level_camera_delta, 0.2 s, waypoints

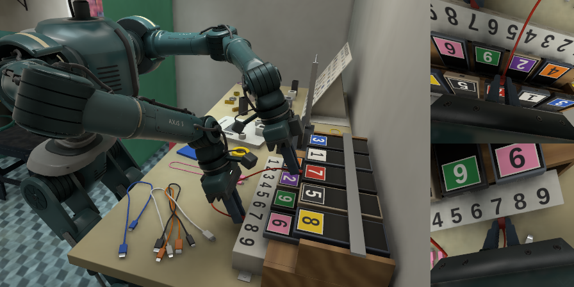R 56 462 566, 38 91 -13, -31 0 -95, 15. L 180 364 612, 39 91 -12, 32 -1 95, 11. Base. Camera 503, 0 45 89, 100 -1 0

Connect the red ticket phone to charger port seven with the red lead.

R501499500500500498513 L500499499498500499513 B501500500
